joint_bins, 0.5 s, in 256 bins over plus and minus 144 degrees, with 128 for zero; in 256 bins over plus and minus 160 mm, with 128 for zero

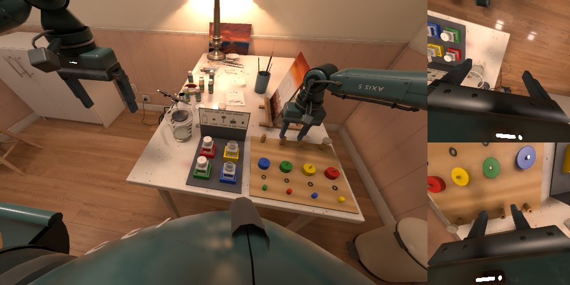R joints 99 33 -112 80 -78 75 -135, 539 -194 94, -1 0 -100, 2 100 0, 50. L joints 112 68 -90 112 106 -106 46, 390 314 270, 0 0 -100, 0 100 0, 110. Torso joints 297. Base. Camera 107 13 493, 66 11 -74, 16 -99 0

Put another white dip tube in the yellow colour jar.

125 130 129 118 129 129 116 117 128 128 128 128 128 128 128 255 128 128 128 128
